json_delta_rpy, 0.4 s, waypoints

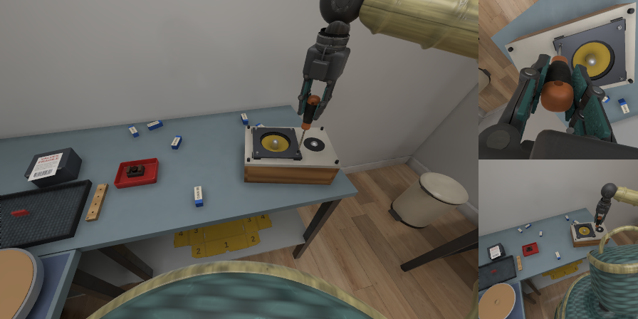R 603 -167 295, -1 0 -100, 54 84 -1, 31. Base. Head 3 46. Camera 131 4 569, 69 4 -72, 6 -100 0

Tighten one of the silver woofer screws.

{"arm": {"position": {"x": 1.1, "y": -0.1, "z": -0.9}, "rotation": {"roll": 0.2, "pitch": -0.2, "yaw": 47.1}, "grip": 0.00}}
